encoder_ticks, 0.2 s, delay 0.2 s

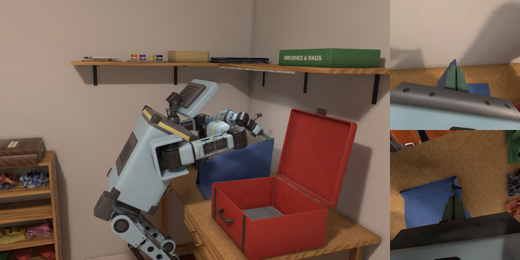R joints 131 1 -90 110 -85 73 -67, 331 121 173, 2 24 -97, 6 97 25, 3. L joints 124 24 -82 78 54 -59 47, 748 90 293, 79 -21 -57, -25 -97 0, 2. Torso joints 373. Base. Camera -257 -1721 767, 28 94 -21, 96 -28 2
3537,2064,1021,3303,1082,2879,1288,3,3459,2324,1119,2940,2666,1371,2588,2,373,0,0,2048

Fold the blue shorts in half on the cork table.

3536,2014,1024,3251,1081,2880,1286,6,3454,2366,1129,2965,2677,1376,2565,0,373,2,-25,2048
